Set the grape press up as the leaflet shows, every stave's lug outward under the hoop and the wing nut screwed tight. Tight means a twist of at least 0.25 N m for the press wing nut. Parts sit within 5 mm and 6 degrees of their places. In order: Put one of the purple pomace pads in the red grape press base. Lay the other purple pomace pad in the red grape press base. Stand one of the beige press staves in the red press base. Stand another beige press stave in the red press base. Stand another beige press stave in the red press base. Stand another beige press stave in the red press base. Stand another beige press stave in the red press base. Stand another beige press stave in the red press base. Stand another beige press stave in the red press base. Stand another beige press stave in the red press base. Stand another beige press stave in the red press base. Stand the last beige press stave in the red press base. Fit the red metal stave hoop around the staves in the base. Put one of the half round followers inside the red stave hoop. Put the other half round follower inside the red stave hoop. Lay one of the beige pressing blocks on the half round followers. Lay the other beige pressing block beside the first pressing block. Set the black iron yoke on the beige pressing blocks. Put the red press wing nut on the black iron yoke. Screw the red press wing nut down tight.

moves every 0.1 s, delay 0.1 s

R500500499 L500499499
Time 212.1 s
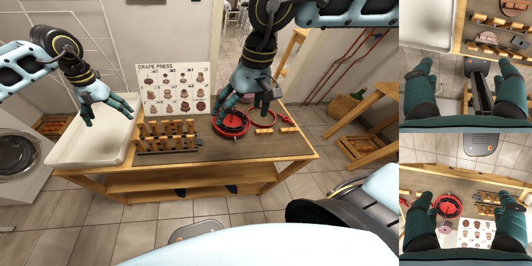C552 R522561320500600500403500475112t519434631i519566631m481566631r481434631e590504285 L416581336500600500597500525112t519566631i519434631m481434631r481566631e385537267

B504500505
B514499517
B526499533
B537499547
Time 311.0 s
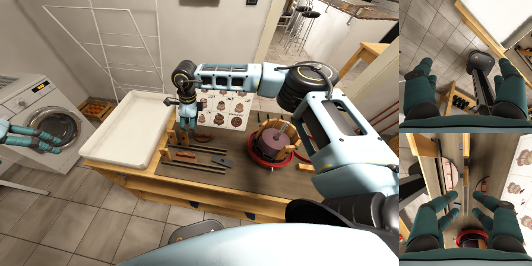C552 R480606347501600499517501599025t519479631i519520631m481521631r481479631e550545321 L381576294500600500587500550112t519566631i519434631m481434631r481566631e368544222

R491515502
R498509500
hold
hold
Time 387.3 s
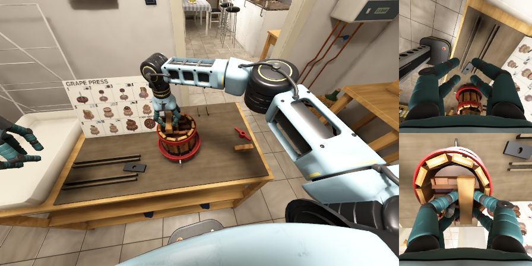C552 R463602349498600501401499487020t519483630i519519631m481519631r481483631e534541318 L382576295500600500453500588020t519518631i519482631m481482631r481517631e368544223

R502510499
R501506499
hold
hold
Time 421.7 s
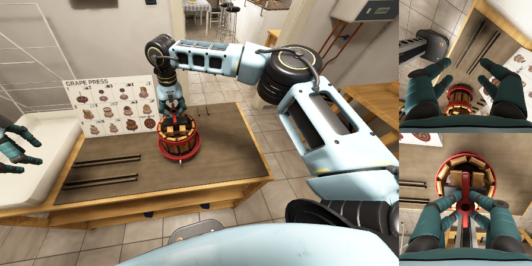C552 R469589350500600501599500515006t519489630i519511630m481511629r481488629e541535318 L382576294500600500439500579050t518533631i519467631m481467631r481533630e369543222

hold
hold
hold
R502498498500500500500
hold
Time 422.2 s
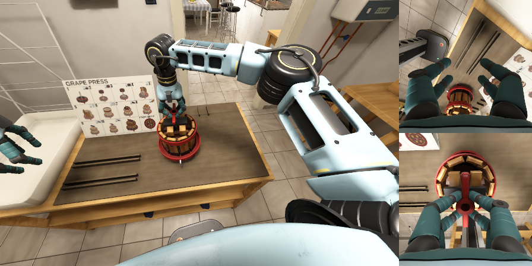C552 R469590350500600500599500512006t519489630i519511630m481511629r481488629e541535318 L382576294500600500439500579050t518533631i519467631m481467631r481533630e369543222

hold
hold
R502499498
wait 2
R502498498500500500500
Rt499516492i501478487m501489495r501511495
R502497499t500508497i500489495m500495498r500505498
R503495499501499501500t500499500i500501500m500501500r500499500
R503493499502498501500t500497500i500502500m500502500r500497500
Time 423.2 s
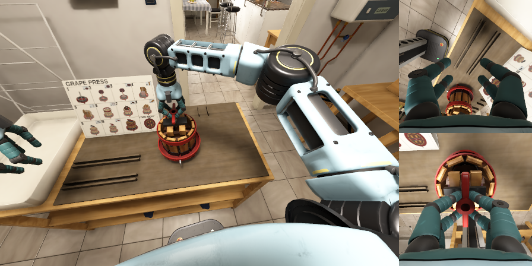C552 R469589350500600500599500511007t519489631i519512630m481512629r481488629e540535318 L382576294500600500439500579050t518533631i519467631m481467631r481533630e368543222

Rt500496500i500504500m500504500r500496500
Rt500494500i500506500m500507501r500494501
Rt500494500i500507500m500508501r500492501
Rt499494500m500505501r500491502
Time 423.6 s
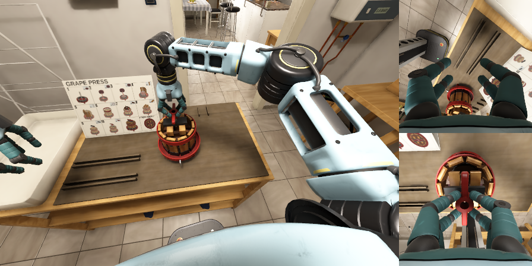C552 R469588350499600502599501513017t519483631i519516631m481517630r481482629e540534318 L382576294500600500439500579050t518533631i519467631m481467631r481533630e368543222

Rt499497500i500503500m500502501r500495501
Rt499500500r500502501
Rt500501500
R502496499
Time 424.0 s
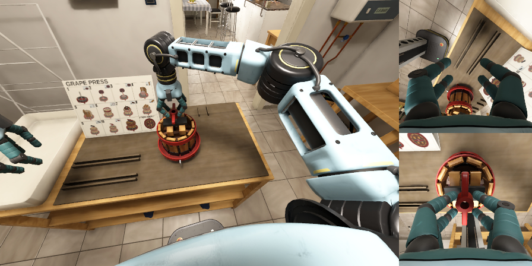C552 R469588350499600502599500513025t518479631i519520631m481520631r481478631e540534318 L381576295500600500439500579050t518533631i519467631m481467631r481533630e368543222

R502491499m500499500r500501500
R500487500502500500500t500505500i500496500m500495500r500505500
R498485502505500501500
R494487507513501501500m500495500r500505500
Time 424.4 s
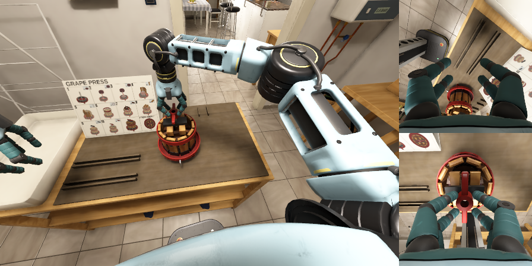C552 R469585351499600503599500513021t518482631i519519631m481518631r481481631e540532318 L381576295500600500439500579050t518533631i519467631m481467631r481533630e368543222

R489489513523501503500t500505500i500496500m500495500r500505500
R484493517532501504500t500505500i500496500m500495500r500505500
R481496520537501504500i500496500m500495500r500505500
R482502518535501504500t500505500i500496500m500495500r500505500
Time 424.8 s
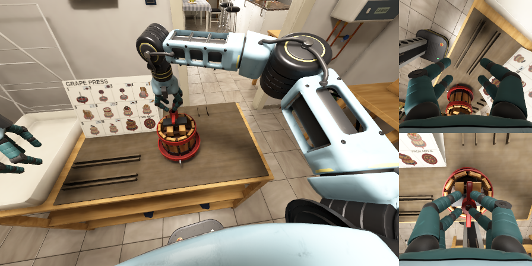C552 R465582356497596528599500511010t518488631i519514631m481512631r481487631e540528317 L381576295500600500439500579050t518533631i519467631m481467631r481533630e368543222

R485509514528500504500t500505500i500496500m500495500r500505500
R491513509518500503500t500505500i500496500m500495500r500505500
R496513504510500502500t500505500i500496500m500495500r500505500
R500510501i500496500r500504500
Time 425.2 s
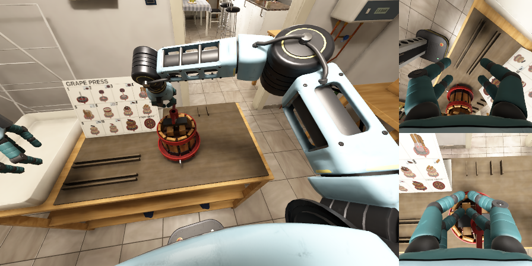C552 R460585361494583555599500511001t518493631i519510631m481507631r481492631e538527316 L382576295500600500439500579050t518533631i519467631m481467631r481533630e368543223

Ri500496500
R502503499i500495500
Rt500503499i500497499m500495498r500505498
Rt500505498i500495498m500493497r500507497
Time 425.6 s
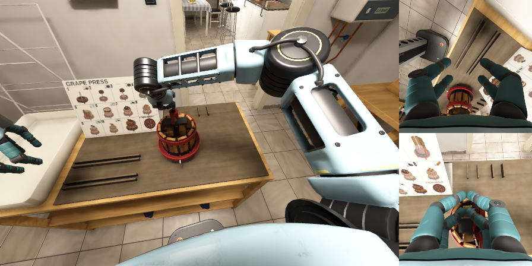C552 R460587362494582557599500511000t518495632i519508632m481507632r481493632e538528316 L382576295500600500439500579050t518533631i519467631m481467631r481533630e368543222

Rt500504498
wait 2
Rm500493497r500507497
R506499502
R514498509m500494497r500506497
R528498511
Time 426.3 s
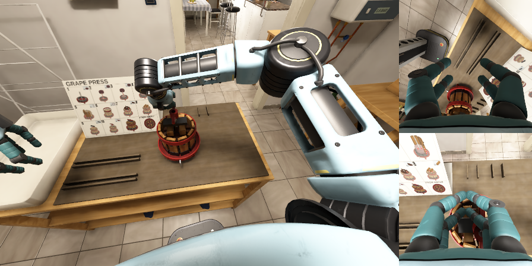C552 R460587362494582557599500511000t518495631i519508631m481505631r481494632e539528316 L382576295500600500439500579050t518533631i519467631m481467631r481533630e368543223

R545499507
R554500493i500496498
R552501473m500496498
R536501455r500506498e534487494
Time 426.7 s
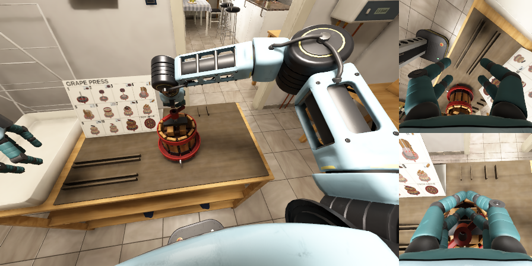C552 R474587363493582557599501511000t518496631i519508631m481505631r481493631e554526317 L382576295500600500439500579050t518533631i519467631m481467631r481533630e368543222

R513501443
R488501444t500502499i500496498
R465503455r500505498
R450502475
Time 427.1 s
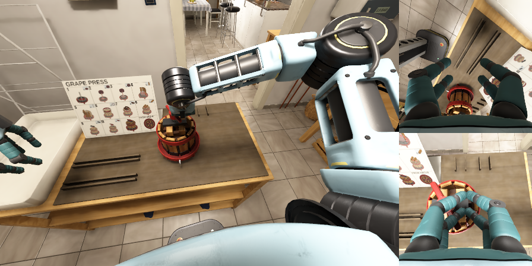C552 R477587347493581558599501511000t518495631i519508631m481506631r481494631e553523316 L381576295500600500439500579050t518533631i519467631m481467631r481533630e368543223

R444502499r500504497
R450501522m500495497
R466500542i500497498
R489500552
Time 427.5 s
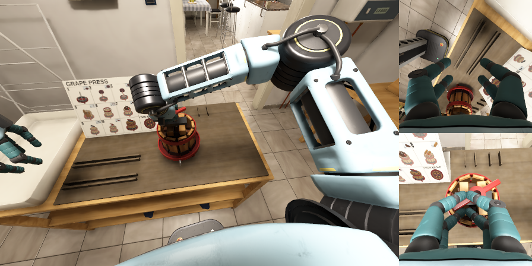C552 R460587347495582557599499510000t518495631i519508631m481506631r481494631e537526315 L381576295500600500439500579050t518533631i519467631m481467631r481533630e368543223

R516500554m500496498r500504498
R538500543
R554500524
R558501500
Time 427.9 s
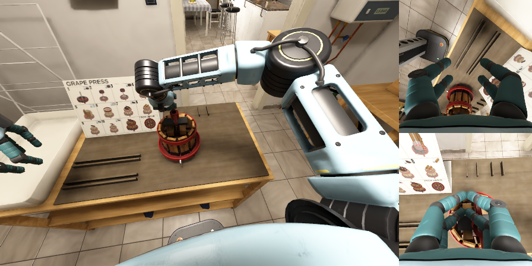C552 R467588364494582557599500510000t518495631i519509630m481505630r481493631e545528317 L382576295500600500439500579050t518533631i519467631m481467631r481533630e369543223

R552501475r500504499e549489497
R535501455m500498499e533487494
R512501443
R487502444r500504498
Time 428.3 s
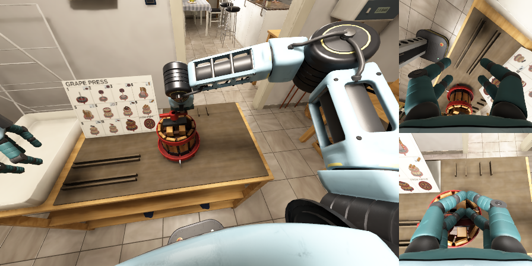C552 R479588353493581558599501511000t518496631i519509630m481506630r481493631e557524316 L381576294500600500439500579050t518533631i519467631m481467631r481533630e368543222

R465502456
R450502476
R444502500
R451501523
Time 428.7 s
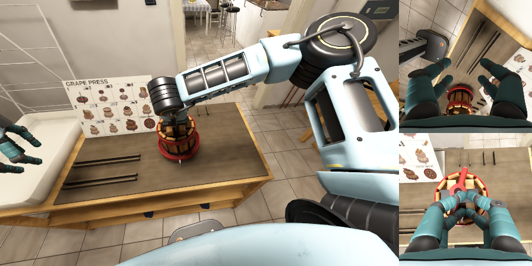C552 R468588343494582557599500510000t518495631i519509630m481507631r481494630e543524316 L381576295500600500439500579050t518533631i519467631m481467631r481533630e368543223

R467500543
R491499553
R517500554
R539500543
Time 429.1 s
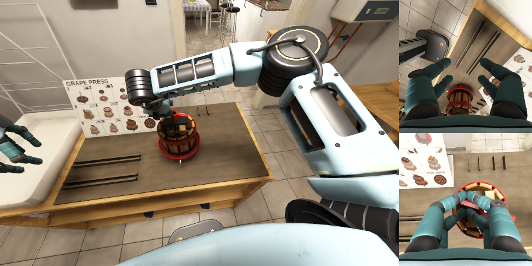C552 R458589356495582556599500510000t518495631i519509630m481506630r481493630e538529316 L382576295500600500439500579050t518533631i519467631m481467631r481533630e369543223

R555500524
R559501499e553491501
R552501473m500498499r500503499
R534501454
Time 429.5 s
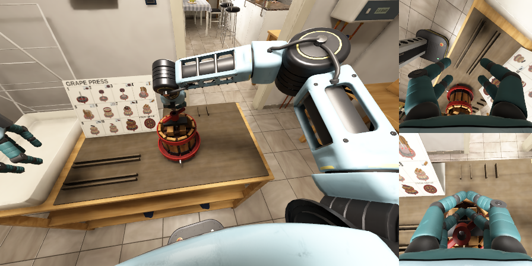C552 R474589363493582557599501511000t518495631i519509630m481506630r481493630e553527317 L382576295500600500439500579050t518533631i519467631m481467631r481533630e368543222

R511501443
R486502445
R463502456
R449502477
